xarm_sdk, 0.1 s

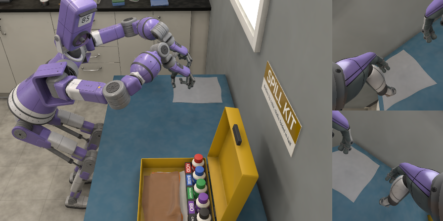R 653 -104 948, 0 0 -100, 100 -1 0, 57, tips 15 11 125, 24 83 126, 6 83 125, -10 41 66. L 654 78 946, 0 0 -100, -100 1 0, 57, tips 15 -11 124, 24 -83 126, 6 -83 125, -10 -40 66. Base. Camera 567 -1426 1838, 1 78 -62, 100 -1 0
right.set_servo_cartesian([652.7, -103.6, 947.6, 179.9, -0.2, 89.5])
right.set_gripper_position(501)
right.move_thumb(14.9, 11.2, 124.6)
right.move_index(24.2, 82.8, 125.8)
right.move_middle(6.3, 82.8, 125.4)
right.move_ring(-10.2, 40.5, 65.8)
left.set_servo_cartesian([653.8, 78.3, 946.3, -179.8, 0.1, -90.7])
left.set_gripper_position(505)
left.move_thumb(14.9, -10.8, 124.4)
left.move_index(24.0, -82.9, 125.6)
left.move_middle(6.3, -82.9, 125.5)
left.move_ring(-9.8, -40.0, 65.8)
base.move(0.0, 0.0, 0.0)

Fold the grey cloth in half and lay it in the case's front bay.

right.set_servo_cartesian([652.9, -104.4, 947.3, 180.0, -0.3, 89.5])
right.set_gripper_position(500)
right.move_thumb(15.0, 11.9, 124.8)
right.move_index(24.1, 83.0, 125.8)
right.move_middle(6.3, 82.1, 125.4)
right.move_ring(-10.2, 40.4, 65.7)
left.set_servo_cartesian([653.9, 77.5, 946.2, -179.8, 0.2, -90.7])
left.set_gripper_position(503)
left.move_thumb(14.9, -10.7, 124.4)
left.move_index(23.9, -83.1, 125.6)
left.move_middle(6.2, -83.2, 125.5)
left.move_ring(-9.7, -40.4, 65.9)
base.move(1.4, 17.9, 0.0)
